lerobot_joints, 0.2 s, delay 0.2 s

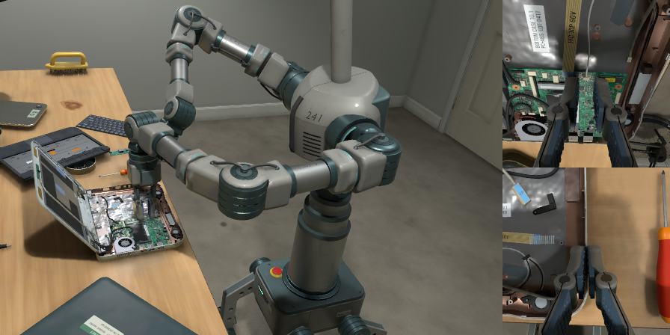R joints -50 147 52 121 -117 54 95, 547 -123 30, 51 7 -86, 6 -100 -4, 2. L joints 101 12 -87 81 -96 101 -19, 556 30 35, -1 18 -98, -100 -5 0, 14. Torso joints 182. Base. Camera 742 1013 778, -36 -78 -51, -93 36 11
{"right_j1.pos": -50.1, "right_j2.pos": 146.7, "right_j3.pos": 51.8, "right_j4.pos": 121.1, "right_j5.pos": -117.5, "right_j6.pos": 54.5, "right_j7.pos": 95.3, "right_grip.pos": 2, "left_j1.pos": 100.9, "left_j2.pos": 12.4, "left_j3.pos": -87.4, "left_j4.pos": 81.0, "left_j5.pos": -95.9, "left_j6.pos": 101.3, "left_j7.pos": -19.1, "left_grip.pos": 15, "t1.pos": 181.8, "forward.pos": 0.0, "left.pos": 0.0, "turn_left.pos": 0.0}

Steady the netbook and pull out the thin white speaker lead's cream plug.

{"right_j1.pos": -50.0, "right_j2.pos": 146.5, "right_j3.pos": 51.8, "right_j4.pos": 121.3, "right_j5.pos": -117.7, "right_j6.pos": 54.4, "right_j7.pos": 95.4, "right_grip.pos": 0, "left_j1.pos": 100.4, "left_j2.pos": 12.3, "left_j3.pos": -87.8, "left_j4.pos": 80.8, "left_j5.pos": -96.4, "left_j6.pos": 100.8, "left_j7.pos": -19.6, "left_grip.pos": 15, "t1.pos": 181.9, "forward.pos": 0.0, "left.pos": 0.1, "turn_left.pos": 0.0}
